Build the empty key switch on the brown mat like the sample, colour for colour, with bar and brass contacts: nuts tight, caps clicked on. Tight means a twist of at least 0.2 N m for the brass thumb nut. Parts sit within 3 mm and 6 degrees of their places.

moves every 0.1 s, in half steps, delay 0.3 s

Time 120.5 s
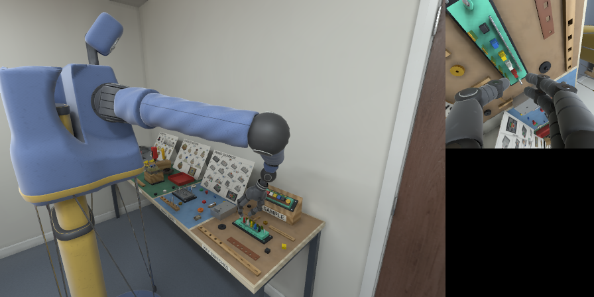C515 R533657505466593513409471472028t500469678i515520678m485519678e533528400

R484492469497448460500
R489496481499468474500e494492484
hold
hold
hold
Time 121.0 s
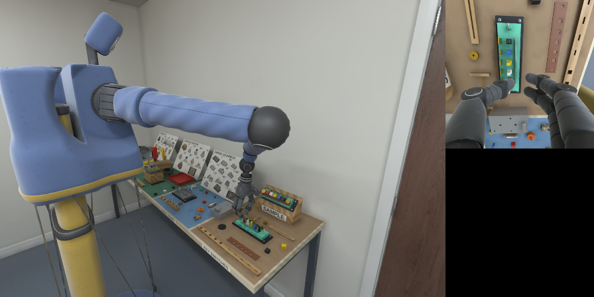C515 R530654497498600500425499434019t500479677i515520678m485519678e532525398

R496496501
hold
Rt500498501i500502501m500503501
Rt500482506i500518505m500518505
Rt500456507i500540506m500540506
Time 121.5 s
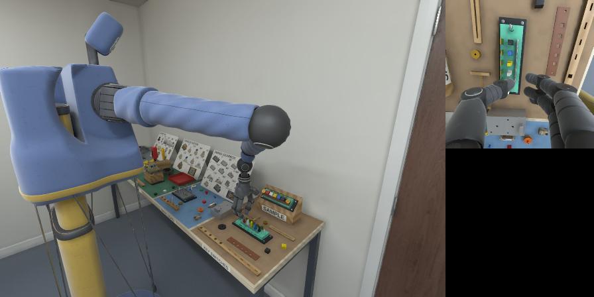C515 R530654497500600500426500433018t500479677i515520678m485519678e532524398

Rt500440500i500554502m500554502
Rt500448494i500545497m500546497
Rt500470493i500533494m500533494
Rt500487496i500519495m500519495
Rt500496498
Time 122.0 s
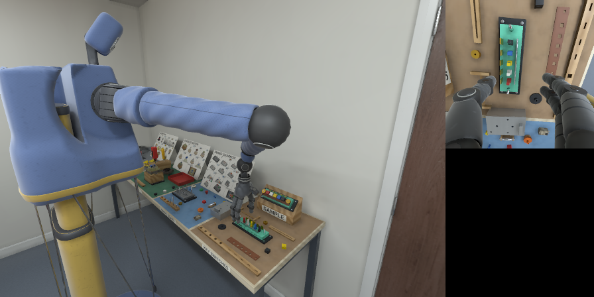C515 R530654497500600500426500433114t500428683i515565685m485565684e532524398

Ri500504498
R496498493t500507499i500494499m500494499
R494498481t500512499i500488499m500489499
R492498472t500511499i500489499m500490499
R492496470t500510500i500489500m500490500
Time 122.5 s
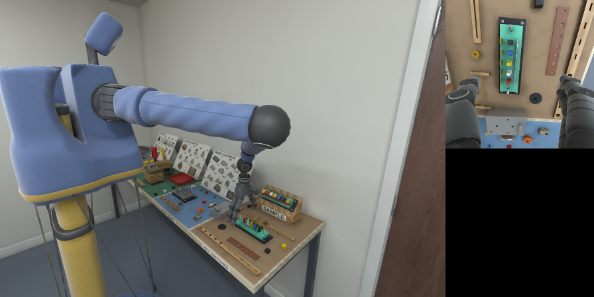C515 R530654497500600500426500433152t500409677i515590679m485590679e532524398

R494496468t500507500i500488500m500488500
R494498468t500506500i500488500m500488500
R494498468t500506500i500489500m500489500
R492498470t500507500i500488500m500488500
R492496470t500507500i500488500m500488500
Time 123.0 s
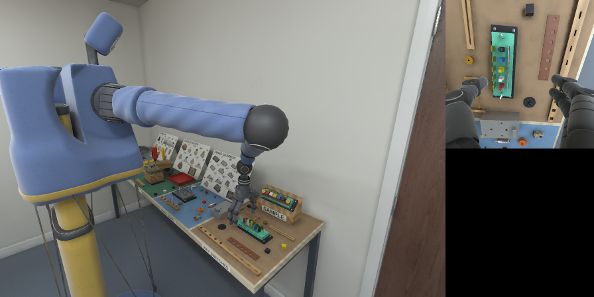C515 R529654489500600500426500433123t500425677i515570678m485571678e529523391

R494496471t500508500i500488500m500488500
R494496471t500509500i500488499m500488500
R492498470t500509500i500488494m500488495
R494498471t500509500i500488488m500488490
R495496470t500510500i500487484m500487483
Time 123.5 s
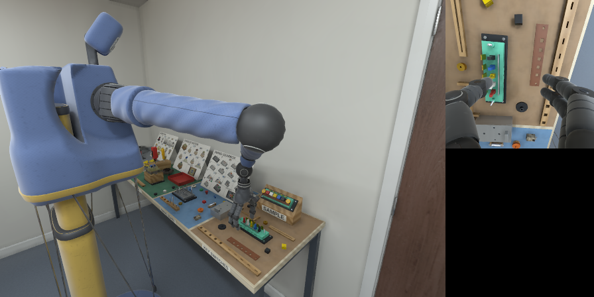C515 R528654480500600500426500433095t500436677i515553678m485553678e524522383

R492496470t500510500i500489488m500489487
R492498470t500512492i500491493m500490492
R492498470t500512487i500497498m500497498
R494498468t500512483i500497499m500497499
R494500471t500511489
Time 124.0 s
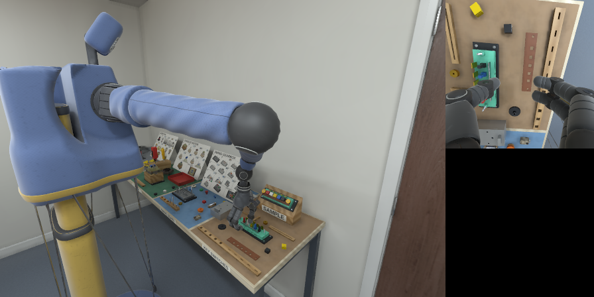C515 R527654472500600500426500433059t500451676i515532661m485533661e519521375

R493504477t500507496i500499500
R496510483t500497505i500498499m500497499
R498520491t500494504i500499500m500499500
R497520497t500501497
R496510501t500504495
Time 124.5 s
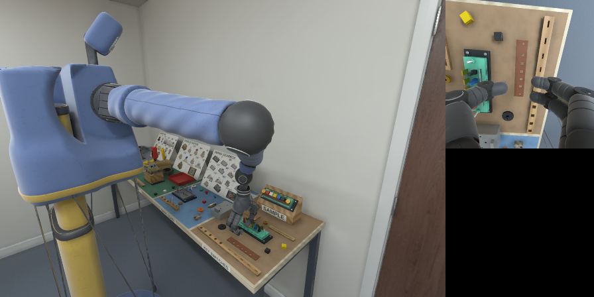C515 R526656464500600500426500433039t500468660i515529660m485529660e514520369

hold
Rt500504499i500501500
Rt500503500
R497508500
R498534501
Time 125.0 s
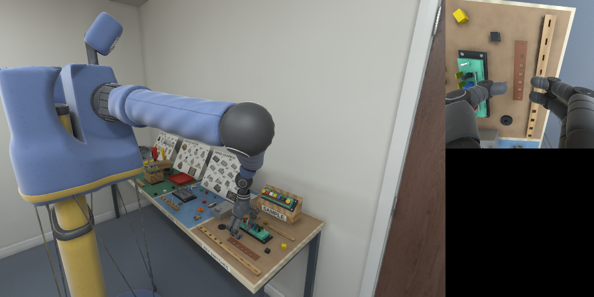C515 R526659463500600500426500433038t500467658i515528660m485528660e514521369

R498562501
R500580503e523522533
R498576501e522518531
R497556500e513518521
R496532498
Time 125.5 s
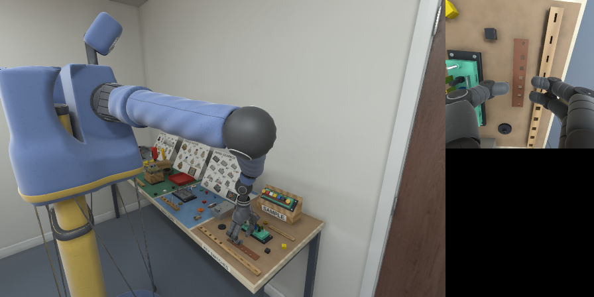C515 R526670464500600500426500433036t500470659i515529660m485528660e516523372

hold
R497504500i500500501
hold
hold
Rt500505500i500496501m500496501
